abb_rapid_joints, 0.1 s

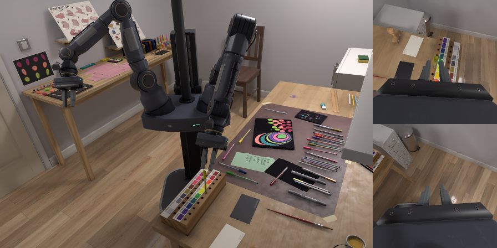R joints 46 -13 -12 113 27 48 -79, 313 -480 347, 60 2 -80, 3 -100 0, 24. L joints -7 37 -3 117 13 -15 -37, 548 121 175, 65 -23 -72, -35 -94 -2, 20. Torso joints 538. Base. Camera 1304 171 820, -85 -12 -51, -8 99 -10
T_ROB_R: MoveAbsJ [45.9,-12.8,-11.5,113.2,27.3,47.6,-79.4], vmax, fine, tool0;
T_ROB_R: g_MoveTo 24.0;
T_ROB_L: MoveAbsJ [-6.7,37.5,-2.8,116.8,12.9,-15.3,-36.8], vmax, fine, tool0;
T_ROB_L: g_MoveTo 19.9;
Set_torso [538.4];
Set_base [0.0,0.0,0.0];

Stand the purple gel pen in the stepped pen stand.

T_ROB_L: MoveAbsJ [-8.7,30.2,-7.9,121.3,10.8,-8.8,-41.6], vmax, fine, tool0;
Set_base [-0.1,0.0,0.0];
